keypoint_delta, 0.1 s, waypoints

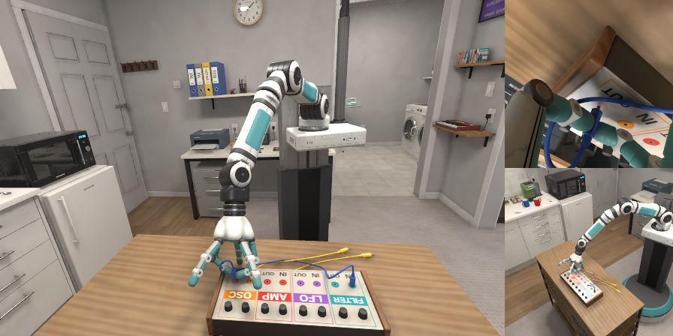R -80 440 463, -7 87 -49, 93 -12 -36, 76, tips 0 -6 128, 112 -36 129, 2 15 133, -69 95 130, -110 -36 130. Base. Camera 505, -2 33 95, 100 7 0

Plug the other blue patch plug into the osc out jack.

R500501497507502505497505510t500470510i501500500m505494500r520472517l497499499 B500500500
